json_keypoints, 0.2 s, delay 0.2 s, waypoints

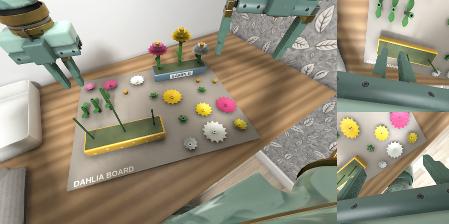R 382 -299 1064, -1 0 -100, -54 -84 0, 110. L 526 77 995, -2 0 -100, -13 -99 0, 20. Base. Head -24 54. Camera 195 -30 1226, 54 -24 -81, -41 -91 0
{"right": {"points": [383.2, -299.8, 1183.7, 417.8, -245.0, 1063.6, 347.0, -354.0, 1063.8]}, "left": {"points": [527.9, 77.1, 1115.2, 523.4, 57.0, 995.3, 528.6, 97.2, 995.2]}, "base": [0.0, 0.0, 0.000], "head": [-0.419, 0.942]}

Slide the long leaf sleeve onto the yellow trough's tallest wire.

{"right": {"points": [380.5, -337.4, 1151.1, 418.8, -285.1, 1031.0, 340.6, -388.9, 1031.2]}, "left": {"points": [587.3, 37.6, 1044.9, 583.0, 17.1, 925.0, 589.6, 57.0, 924.8]}, "base": [0.1, 0.0, 0.000], "head": [-0.416, 0.941]}
